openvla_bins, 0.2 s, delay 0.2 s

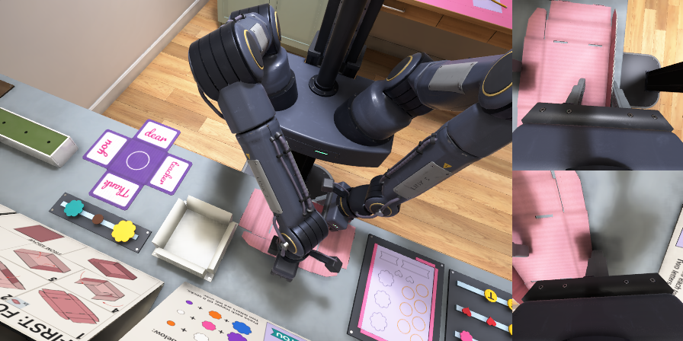R 64 226 726, -9 52 85, -36 78 -52, 0. L 145 112 799, -55 26 79, 36 -78 51, 46. Base. Camera 745, 9 -51 -86

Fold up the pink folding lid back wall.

131 120 125 139 139 123 0 128 128 128 128 128 128 107 128 128 128
